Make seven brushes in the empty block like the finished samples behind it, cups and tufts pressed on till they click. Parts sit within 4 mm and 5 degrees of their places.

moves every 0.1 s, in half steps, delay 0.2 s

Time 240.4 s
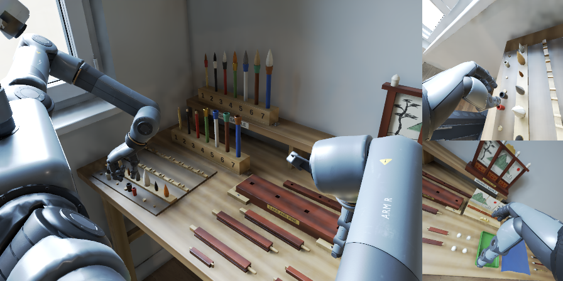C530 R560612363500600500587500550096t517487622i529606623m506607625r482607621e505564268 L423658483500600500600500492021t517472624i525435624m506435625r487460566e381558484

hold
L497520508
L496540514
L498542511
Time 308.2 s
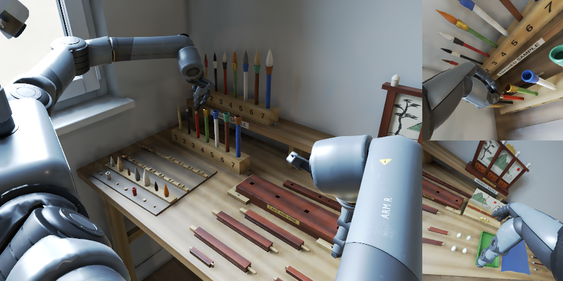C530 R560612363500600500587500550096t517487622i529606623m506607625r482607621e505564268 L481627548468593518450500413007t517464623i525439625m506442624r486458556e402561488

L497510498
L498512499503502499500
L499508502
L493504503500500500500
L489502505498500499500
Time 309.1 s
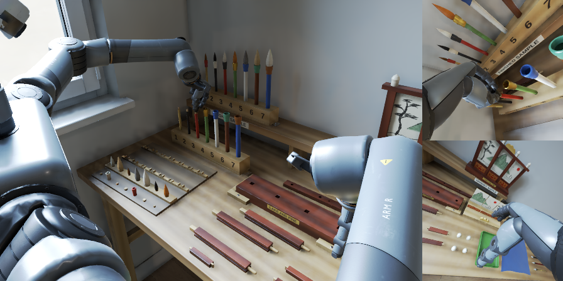C530 R560612363500600501587500550096t517487622i529606623m506607625r482607621e505564268 L479630549475596516449501414007t517464623i525439625m506442624r486458556e397561487

L491502503480498465500
L492504504483498467500
L495502504490500479500
hold
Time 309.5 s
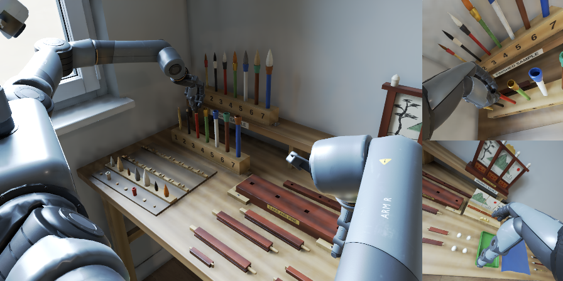C530 R560612363500600501587500550096t517487622i529606623m506607625r482607621e505564268 L478631549499600501450501413007t517464623i525439625m506442624r486458556e389562486

L500500500
hold
Lt502489497i499509497m500504498
L500502500t501496499i500503499m500501499
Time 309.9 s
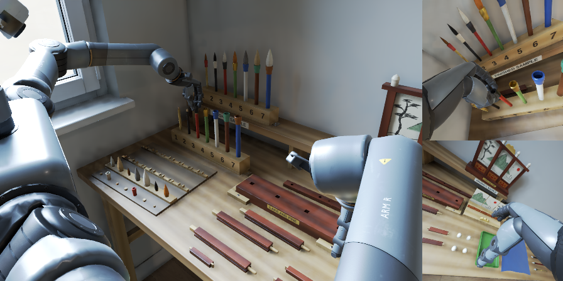C530 R560612363500600500587500550096t517487622i529606623m506607625r482607621e505564268 L478631549506600498450501414007t517464623i525439625m506442624r486458556e387562486

Lt500501500i500499500m500499500
L500502500t500501500m500498500
L500502500t500501500i500498500m500498500
Lt500502500i500498500m500497500
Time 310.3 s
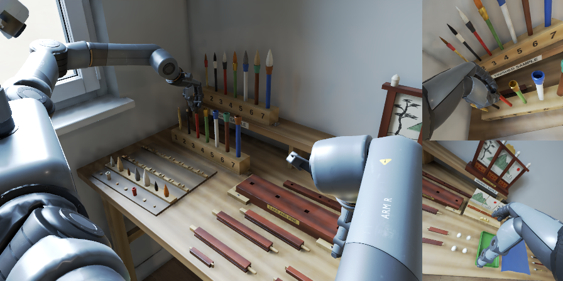C530 R560612363500600500587500550096t517487622i529606623m506607625r482607621e505564268 L478632549506600498450501414010t516466624i525438625m506441624r486458556e388562486

Lt500505499i500495499m500495500r500501502
Lt500505500i500496500r500501505
Li500499500r500501505
Lr500501506
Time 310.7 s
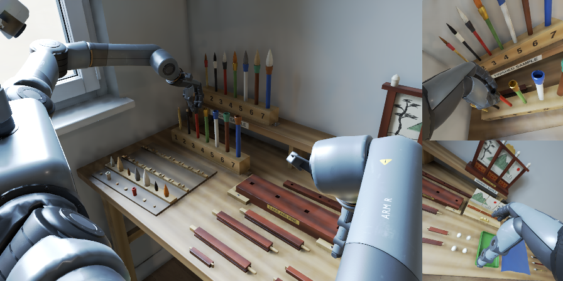C530 R560612363500600501587500550096t517487622i529606623m506607625r482607621e505564268 L478632549506600498450501414017t516469623i525434624m506437624r487458558e388562486

L501498498m500499501r500501505
L502488501r500501504
L502478504t501496500i500503500m500502500r500500503
L501478503t501494500i500505500m500505500
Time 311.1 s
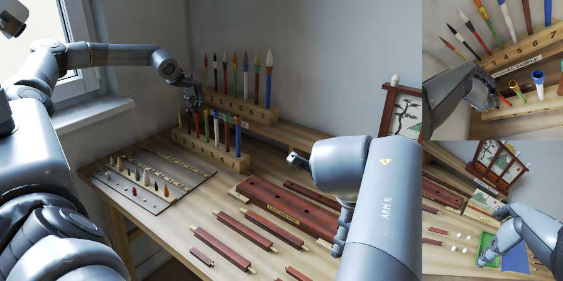C530 R560612363500600500587500550096t517487622i529606623m506607625r482607621e505564268 L478632549506600498450501414021t516472624i525434625m506435625r487460565e388562486

L502486501t500494500i500505500m500505500
Lt500495500i500505500m500505500
Lt500499500i500501500m500501500
Lt501488496i499506498m500506498r500500498
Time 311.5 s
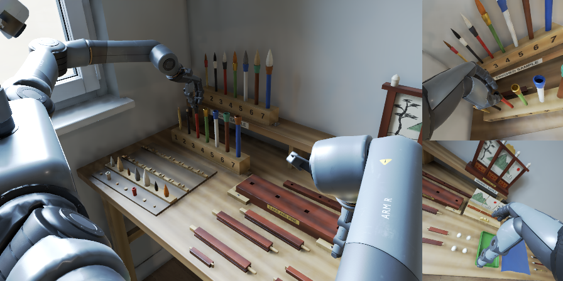C530 R560612363500600501587500550096t517487622i529606623m506607625r482607621e505564268 L478628550506600498450501414011t517466624i525439625m506439625r487460567e388561486

Lt500498500i500503500m500502500r500501500
L498508499t501491497i500505499m500504498r500500499
L499516502t502483493i499509497m500508496r500500497
L498522503t500503501i500499501m500500501r500500501
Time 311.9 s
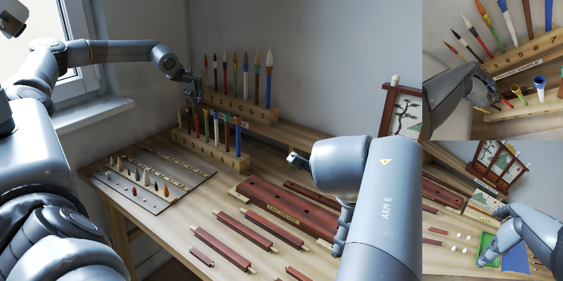C530 R560612363500600500587500550096t517487622i529606623m506607625r482607621e505564268 L478628550506600498450501414000t517460623i524443624m506443624r487460566e388561486

L498530503i500499500m500497502
L498536503t500499500i500501500m500499501r500500501
L499542504t501493498i500504499m500501500r500500497
L498542506
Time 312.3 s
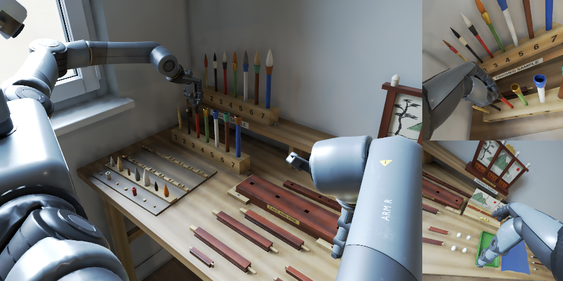C530 R560611363500600501587499550096t517487622i529606623m506607625r482607621e505564268 L478629550507600499450503414000t517459622i524444624m506446622r487460567e388562486

Lt501494498m500501501r500500497
Lt500496499i500502499m500500501r500500497
Lt500498499i500501499m500499501r500500497
L497540505t500499500
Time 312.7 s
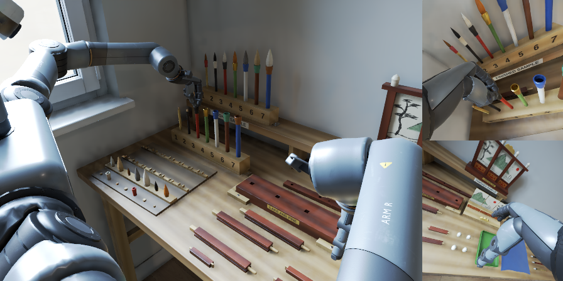C530 R560611362500600501587499550096t517487622i529606623m506607625r482607621e505564268 L478629550507600499450503414000t517458622i524446624m506446622r487460563e388563487

L498524503t500502500i500498500m500496502r500500501
L499504502t500509502i501493501m500492503r500500504
L494482498498498503500t499513502i501490501m500489503r500500506
L482466491499496502500t499513502m500489503
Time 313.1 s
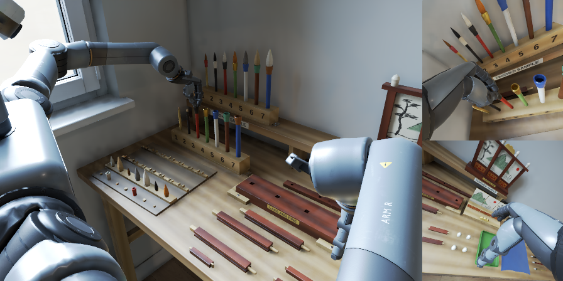C530 R560612363500600501587500550096t517487622i529606623m506607625r482607621e505564268 L478630550506600499450502414000t517458622i524444624m506446622r487460562e388562486

L453478469500490500500
L425508451500484500500t500502500i500499500m500499500
L411532446499482502500
L411538449498482503500m500501500
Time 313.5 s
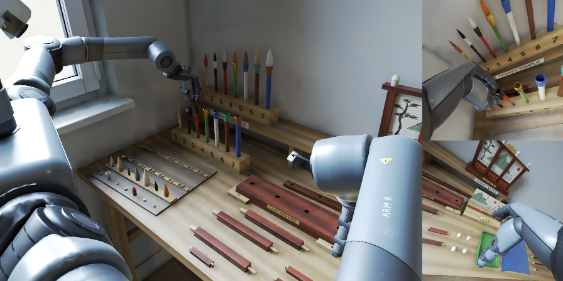C530 R560612363500600500587500550096t517487622i529606623m506607625r482607621e505564268 L471626546505600499455501411021t516472624i525435625m506434625r487460567e379556483

L413540450498480503500
L414540448498480503500
L414538446498482503500
L411538446498482503500e459472461
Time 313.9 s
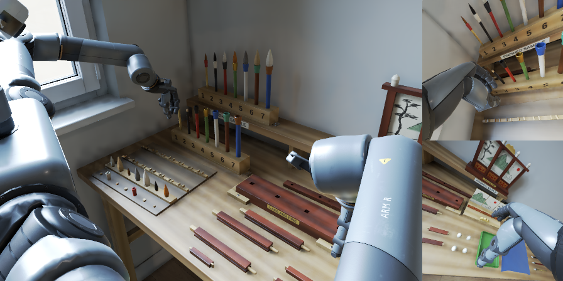C530 R560612364500600500587500550096t517487622i529606623m506607625r482607621e505564268 L452634535504600499468501405020t516471624i525435625m506435625r487460567e367548476

L411538446499480502500e463476461
L414538448499480502500
L413538450498480503500
L411540449498480503500
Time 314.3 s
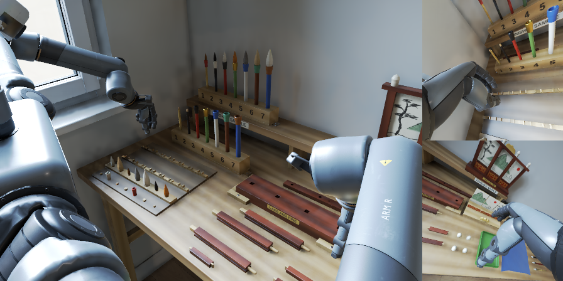C530 R560612363500600500587500550096t517487622i529606623m506607625r482607621e505564268 L433641523503600500482501402020t516471624i525435625m506435625r487460567e359542467

L413538447498482503500
L413538447498482503500e481484471
L411538449498480503500e483486472
L419538452499482502500e488490478
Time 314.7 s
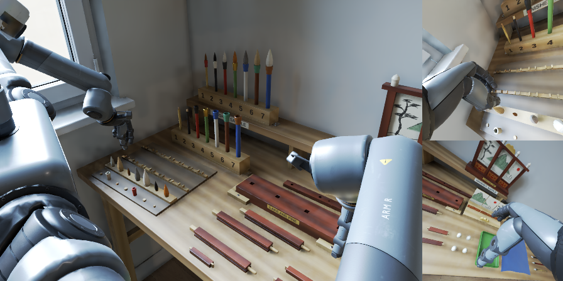C530 R560612363500600500587500550096t517487622i529606623m506607625r482607621e505564268 L414649512501600500496500400020t516471624i525435625m506435625r487460567e355537460

L442540464499486502500
L469538482499492502500
L487526494
hold
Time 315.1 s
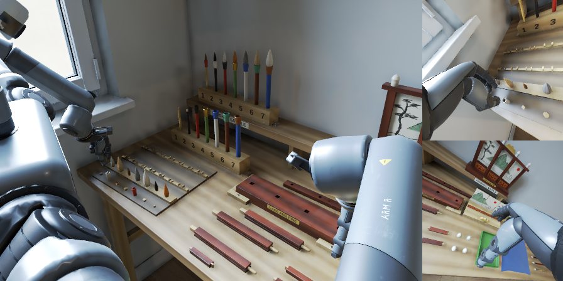C530 R560612363500600501587500550096t517487622i529606623m506607625r482607621e505564268 L399657502501600500508500400020t516471624i525435625m506435625r487460567e354536458

hold
hold
hold
hold
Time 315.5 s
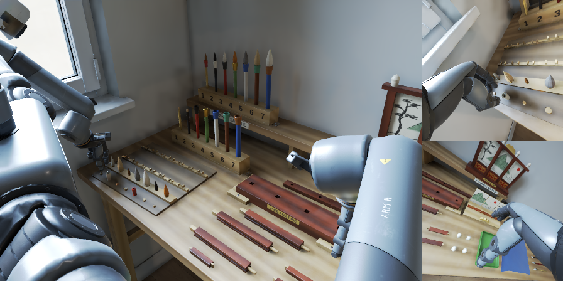C530 R560612363500600500587500550096t517487622i529606623m506607625r482607621e505564268 L398659502500600500508500400020t516471624i525435625m506435625r487460567e354537459

hold
L511520498
L519538496
L516542498
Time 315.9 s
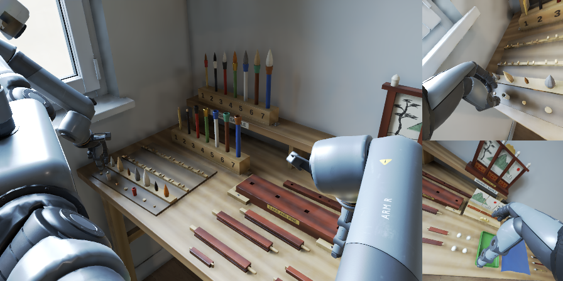C530 R560612363500600501587500550096t517487622i529606623m506607625r482607621e505564268 L398659502500600500509500400020t516471624i525435625m506435625r487460567e355538461

L506534502t500497500i500503500m500503500
L500520500t500494500i499506500m500506500
L499508497
Lt500495500i499506500m500506500
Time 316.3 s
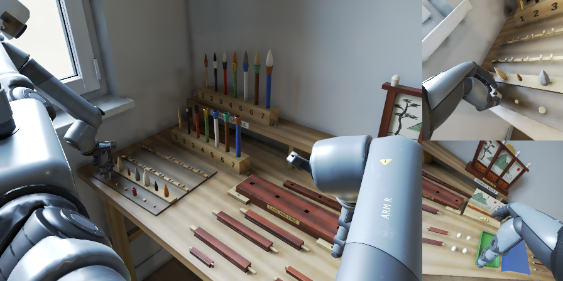C530 R560612364500600500587500550096t517487622i529606623m506607625r482607621e505564268 L401668502500600500508500400017t517470624i525436625m506437625r487460567e358543467

Lt501500500i500501500m500506500
Lm500504499
Lt501492497i500505498m500502498r500500499
Lt501485496i499507498m500503498r500500497
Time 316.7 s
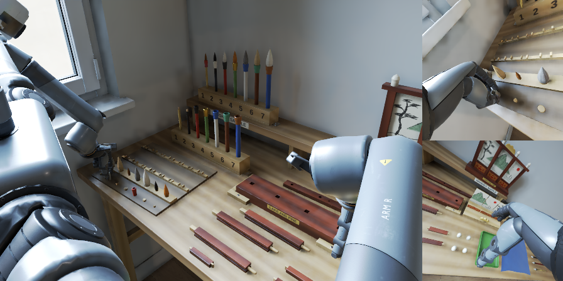C530 R560612363500600501587500550096t517487622i529606623m506607625r482607621e505564268 L401668502500600500508500400010t517468624i525440625m506443626r487460567e358543467

Lm500503498
L500496500i499507498m500504498r500500497
L499474502i499508497r500500497
L504446505501500503500r500500497
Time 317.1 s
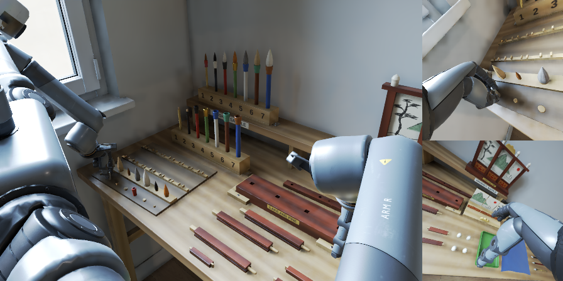C530 R560612363500600501587500550096t517487622i529606623m506607625r482607621e505564268 L401668502500600500508500400007t516465623i525440625m506443625r487460564e358543467

L520424513502504504500r500500497
L540414524503510507500e480474461
L563424539502516511500t502487495i499508497m500506497r500499497e490494489
L577442553503520514500t503485495i499509497
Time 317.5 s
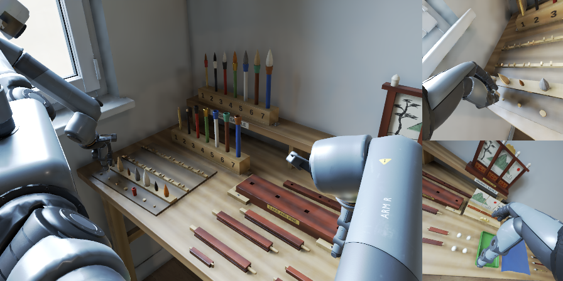C530 R560612363500600500587500550096t517487622i529606623m506607625r482607621e505565268 L403655504498600501507501400006t516465624i525441625m506443625r487460560e354537459

L585456560503522514500t503487496i499508498r500499498
L588460560505522515500t502489497i499507498m500504498r500499498
L587458557505522515500
L586456554506522513500r500499499
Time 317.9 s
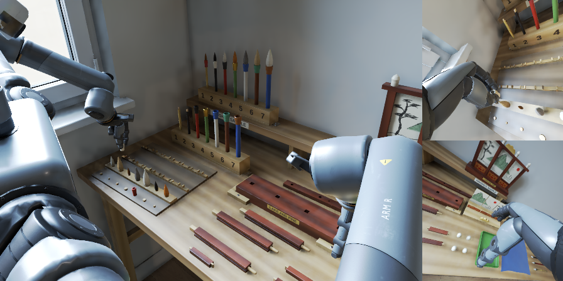C530 R560612363500600500587500550096t517487622i529606623m506607625r482607621e505564268 L420643516488599503492502400006t516465623i525441625m506443624r487459558e359541466

L585456556507522514500
L584458558506522516500t503488496m500505498r500499500
L586460559505522515500
L586460559506520513500
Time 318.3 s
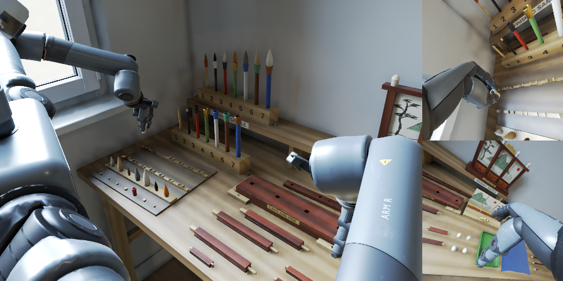C530 R560612363500600501587500550096t517487622i529606623m506607625r482607621e505564268 L438634528477597509475504403006t516465623i525442625m506443624r486458556e368548476

L586464559506520513500t502486496i499509497m500506498
L586470562507518512500t503485495m500506497
L584486565506514509500e582532528
L578502568504510508500
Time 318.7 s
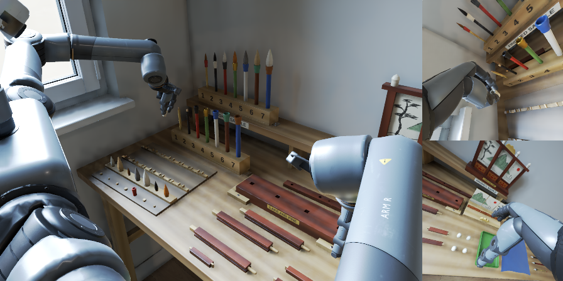C530 R560612363500600501587500550096t517487622i529606623m506607625r482607621e505564268 L457626541469594515461502408006t516465623i525442625m506443625r486457556e383557484

L563510558
L543514540
L521508523
L504502508503502499500
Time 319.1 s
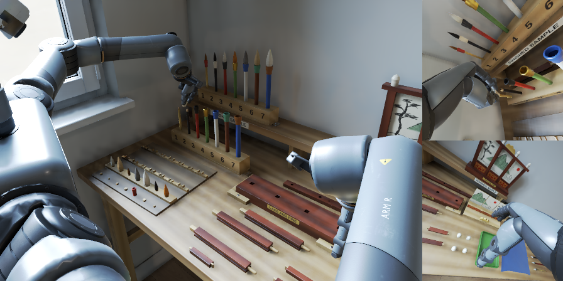C530 R560612363500600500587500550096t517487622i529606623m506607625r482607621e505564268 L472627554465592518455501410006t516465623i525441625m506443624r486457556e399563488

hold
L497500501501500498500
hold
L500500500
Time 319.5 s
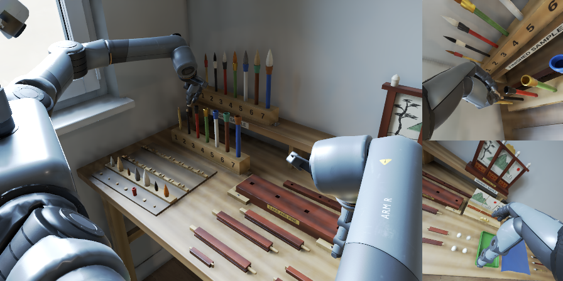C530 R560612363500600501587500550096t517487622i529606623m506607625r482607621e505564268 L473627556465592520455502411006t516465623i525441625m506443624r486457556e400564488

hold
hold
L495512504499500502500
L493522507498500503500
L494522506498500503500
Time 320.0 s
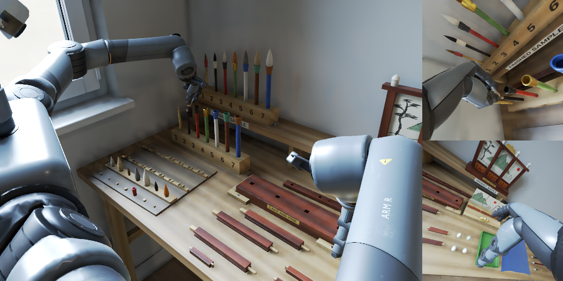C530 R560612363500600501587500550096t517487622i529606623m506607625r482607621e505564268 L473628556466592520455502411006t516465623i525441625m506443624r486457556e400564488

L495512504
L493506503
L491502503499500497500
L488500504493500486500
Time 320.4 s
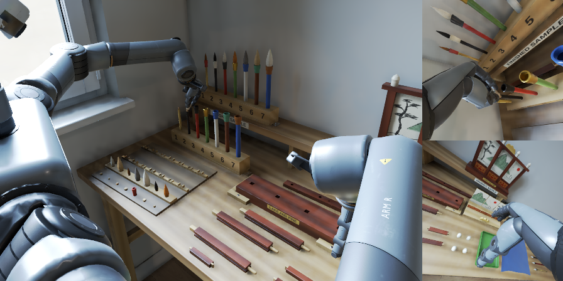C530 R560612363500600500587500550096t517487622i529606623m506607625r482607621e505564268 L472632557464591518455500411006t516465623i525441625m506443624r486457556e400565488

L487498506487500472500t502485495i499510496
L488498507484500466500
L489500505483500465500t502487496i499509497m500505498
L489502505483498465500t503488496i499508497m500504498
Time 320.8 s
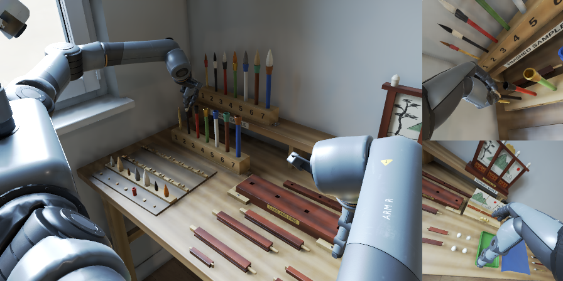C530 R560612363500600501587500550096t517487622i529606623m506607625r482607621e505564268 L470632558476596512455500411006t516465623i524442625m506443624r486457556e393565487

L492502504483498467500t503486496i499509497m500505498
L495500504490500479500
L497500501t502487496
Lt502490497i499507498m500504499
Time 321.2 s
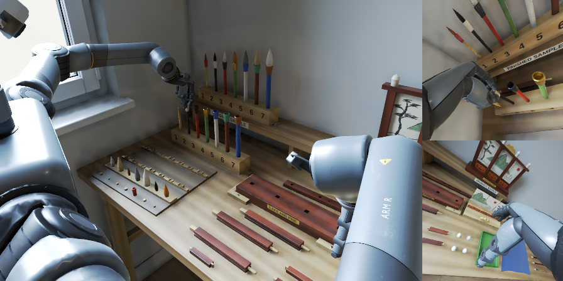C530 R560612363500600501587500550096t517487622i529606623m506607625r482607621e505564268 L469633558500600500456500410006t516465623i525442625m506443624r486457556e387565487

hold
L500500500i499508497m500504498
Lt501494498i500505498m500503498
L500502500t500499500i500501500m500501500
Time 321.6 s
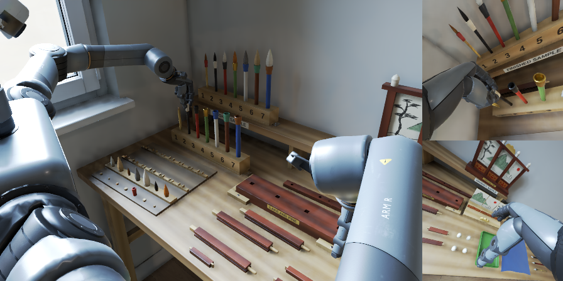C530 R560612363500600501587500550096t517487622i529606623m506607625r482607621e505564268 L469633558502600499456500410006t516465624i525441625m506443625r486457556e387565486

L500504500t500501500i500499500m500499500
Li500498500m500498500
L500502500t500501500i500498500m500497500
Lt500502500i500497500m500497500
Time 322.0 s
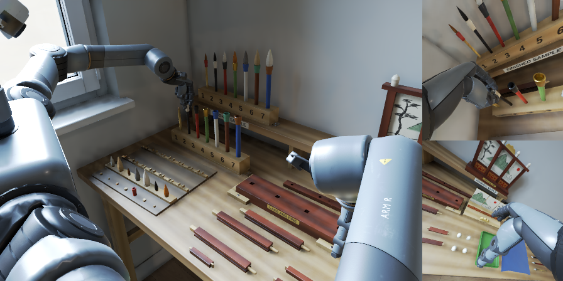C530 R560612363500600500587500550096t517487622i529606623m506607625r482607621e505564268 L469634558502600499456500410009t516467624i525441625m506442625r486457556e387565487

Lt501505500i501494500m500493500r500501503
Lt501504500i500496500m500495500r500501505
Lt501502500m500497500r500501505
Lr500501505
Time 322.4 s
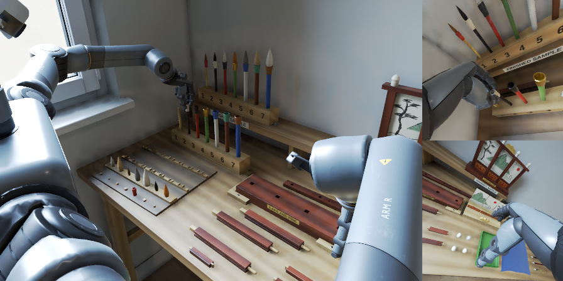C530 R560612363500600500587500550096t517487622i529606623m506607625r482607621e505564268 L469634558502600499456500410017t516470624i525436625m506437625r487458558e387565487

L500494500i500501500r500501505
L500484500r500501504
L500476500t500494500i499506500m500505500r500501503
L498480499i499507500
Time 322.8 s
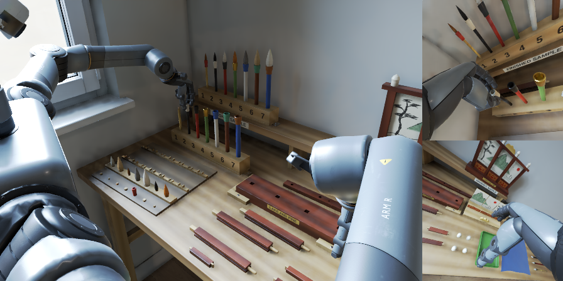C530 R560612363500600500587500550096t517487622i529606623m506607625r482607621e505564268 L469633558502600499456500410020t517471624i525435625m506435625r487459565e387565486

L498488499t500494500i499507500m500506500
Lt500495500i499508500m500506500
Lt500495500i499507499m500506500
Lt500495500m500506500
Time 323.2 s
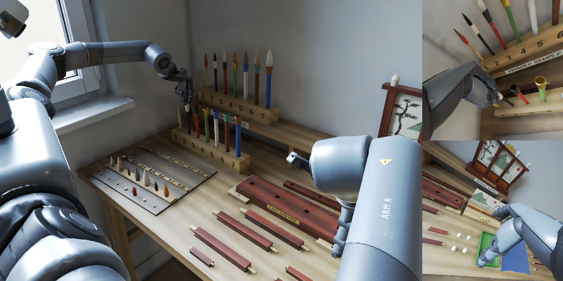C530 R560612363500600501587500550096t517487622i529606623m506607625r482607621e505564268 L469629558502600500456500410007t517465624i524442625m506441625r487460567e386564486

Lt500496500m500503500
Lt501490496i500506498m500505497r500500499
L500502500t504474488i499514494m500512493r500500497
L499510502t506465480i498520491m500517490
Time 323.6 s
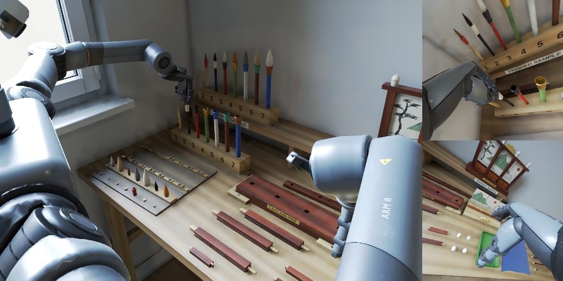C530 R560612363500600500587500550096t517487622i529606623m506607625r482607621e505564268 L469629558502600499456500410000t517460624i524448625m506447625r487460567e386564486

L499518502t504473487i499516493m500511494r500500497
L499526502t504477489i499514494m500508495r500500497
L496536502t508463476i498522488m500516490r500500497
L495542504t509459472i498525486m500518488r500500497
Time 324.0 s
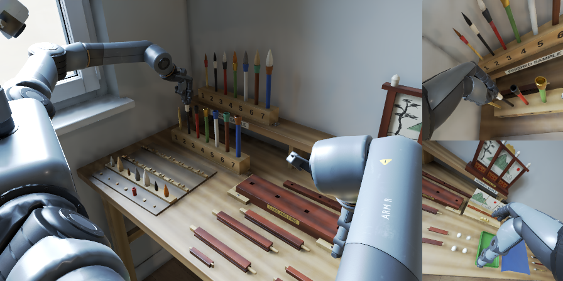C530 R560612363500600501587500550096t517487622i529606623m506607625r482607621e505564268 L469630558503600500456501410000t516456622i524449625m506451622r487460563e387565486

L496546507r500500497
Li498524486
L495546504r500499498
Lr500499498
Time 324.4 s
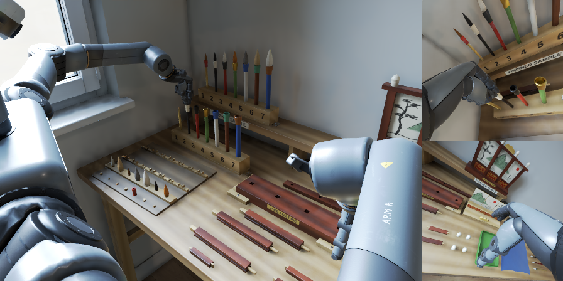C530 R560611362500600501587499550096t517487622i529606623m506607625r482607621e505564268 L469631559504600501456503410000t516455622i524450624m506452622r487460559e387565487

hold
L496538502t508462474i498522487m500515489
L499520502t505478488i499510494m500505495r500500503
L498500499t502503499i501492500m500491501r500500507
L494476494498498503500t501516502i501486501m500484502r500500507
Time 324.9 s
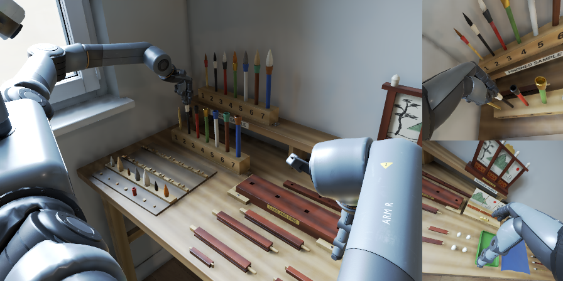C530 R560612363500600501587499550096t517487622i529606623m506607625r482607621e505564268 L469631559503600500456502410000t516454621i524449624m506452622r487459558e387565486

L485468476499494502500m500486503r500500506
L469486441500490500500
L457514417500486500500i500499500m500498501
L452530409499484502500
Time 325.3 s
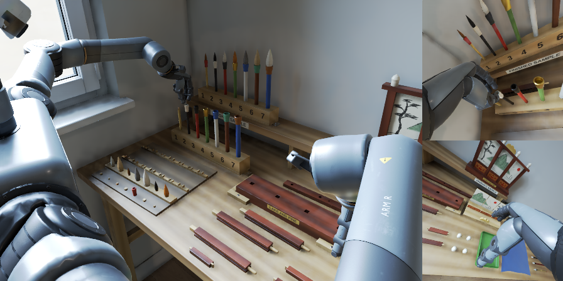C530 R560612364500600500587500550096t517487622i529606623m506607625r482607621e505564268 L466627553502600500460501408016t517469623i525436625m506436625r487459566e381560484

L451538410496482502500
L453540412496482502500
L451538410497482501500
L452534409497482501500
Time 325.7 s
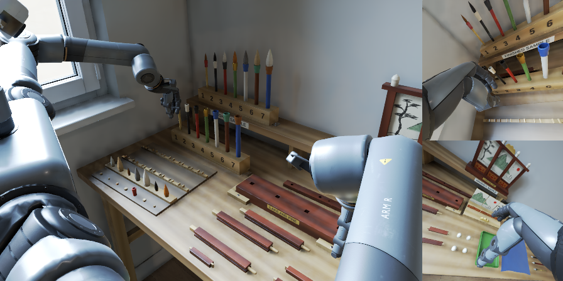C530 R560612363500600500587500550096t517487622i529606623m506607625r482607621e505564268 L455634534501600500472501404017t517470623i525436625m506436625r487459566e371551479

L449536409498484503500
L451536410498484503500
L453538412496482502500
L453538412497482501500
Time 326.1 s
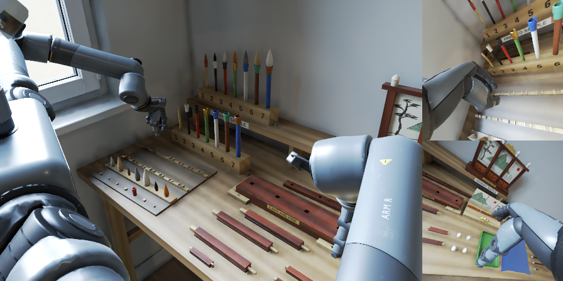C530 R560612363500600500587500550096t517487622i529606623m506607625r482607621e505564268 L445641514501600501484501401017t517470623i525436625m506436625r487459566e366546474

L450536412499482502500
L450534412499482502500
L453536412498482503500
L452536413498484503500
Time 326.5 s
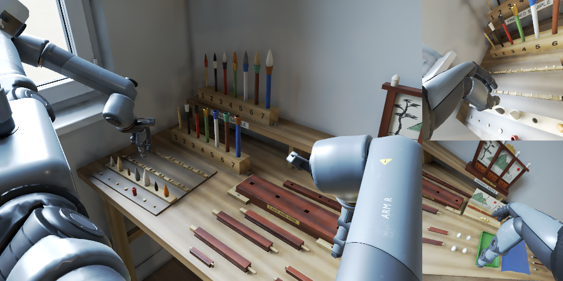C530 R560612363500600500587500550096t517487622i529606623m506607625r482607621e505564268 L434648495501600501498501400017t517470623i525436625m506436625r487459566e364543472

L458538425499486502500
L472540451499490502500
L488534475499494502500
L496520492
